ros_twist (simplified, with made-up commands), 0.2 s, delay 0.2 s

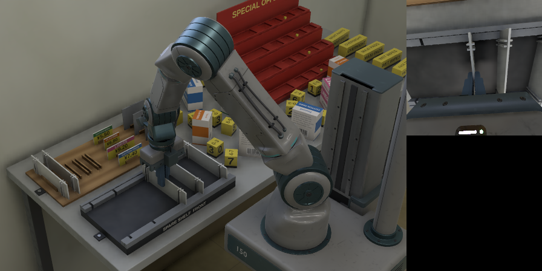R 148 -371 54, 0 -1 -100, -100 1 0, 3. Base. Camera 965 611 1115, -57 -58 -58, -72 70 0

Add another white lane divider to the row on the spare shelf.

twist: {linear: {x: 0.000, y: 0.000, z: 0.000}, angular: {x: 0.00, y: 0.00, z: 0.00}}
gripper: {position: 0.020}
cmd_vel: {linear: {x: 0.000, y: 0.000}, angular: {z: 0.00}}
